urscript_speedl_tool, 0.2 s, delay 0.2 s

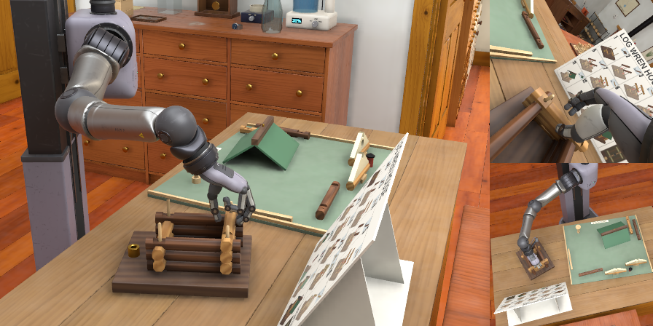R -19 532 1029, -3 100 1, 100 3 -1, 26, tips 13 20 105, 20 59 105, 5 59 106, -9 34 55. Base. Camera 643, 1 38 92, 100 -2 0

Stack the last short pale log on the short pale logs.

speedl(in_tool([0.276, 0.040, -0.007, -0.07, 0.00, -0.41]), a=5)
rq_move(171)
set_thumb([0.000, 0.000, 0.000])
set_index([0.000, 0.000, 0.000])
set_middle([0.000, 0.000, 0.000])
set_ring([0.000, 0.000, 0.000])
set_base([0.000, 0.000, 0.00])
